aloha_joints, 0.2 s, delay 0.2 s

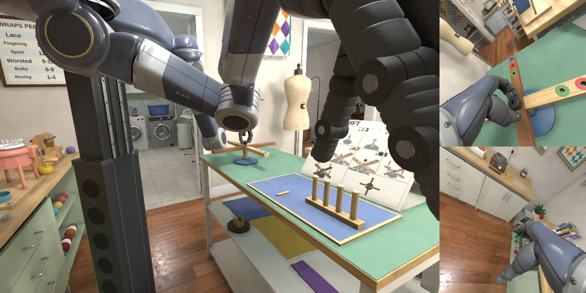R joints -26 69 57 104 -73 -89 1, 468 -394 332, 2 1 -100, 41 -91 0, 96, tips 15 -12 123, 21 106 124, 4 106 125, -13 107 122, -28 104 102. L joints 67 29 21 84 11 -82 -34, 217 680 129, 0 -1 -100, -61 -80 1, 34, tips 14 -22 125, 24 -71 125, 5 -71 125, -10 -43 56, -22 -42 51. Torso joints 678. Base. Camera 409 -523 375, -27 94 -22, 96 27 -4
[1.177, 0.513, 0.363, 1.472, 0.189, -1.428, -0.598, 0.36, 0.014, -0.022, 0.125, 0.024, -0.071, 0.125, 0.005, -0.071, 0.125, -0.010, -0.043, 0.056, -0.022, -0.042, 0.051, -0.458, 1.207, 0.991, 1.808, -1.273, -1.548, 0.013, 1.00, 0.015, -0.012, 0.123, 0.021, 0.106, 0.124, 0.004, 0.106, 0.125, -0.013, 0.107, 0.122, -0.028, 0.104, 0.102, 0.678, 0.000, 0.000, 0.000]

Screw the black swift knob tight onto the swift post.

[0.950, 0.477, 0.341, 1.518, -0.417, -1.372, 0.393, 0.36, 0.015, -0.021, 0.125, 0.024, -0.071, 0.125, 0.006, -0.071, 0.125, -0.010, -0.042, 0.064, -0.021, -0.039, 0.058, -0.460, 1.207, 0.990, 1.808, -1.274, -1.549, 0.014, 1.00, 0.015, -0.012, 0.123, 0.021, 0.106, 0.124, 0.004, 0.106, 0.125, -0.013, 0.107, 0.122, -0.028, 0.104, 0.102, 0.678, 0.000, 0.000, 0.000]
